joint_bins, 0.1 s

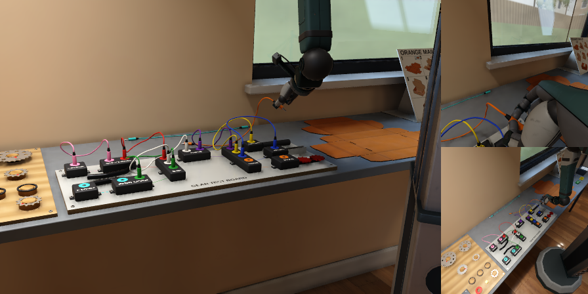R joints 61 86 113 -73 52, 306 -374 148, 62 -15 -77, -18 -98 5, 0, tips 18 38 105, 19 55 108, 6 44 63. Torso joints 971. Base. Camera 45 851 426, 31 -90 -31, -94 -33 2

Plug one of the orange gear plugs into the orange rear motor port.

128 128 128 128 128 0 128 128 128 128 128 128 128 128 128 128 108 128 139
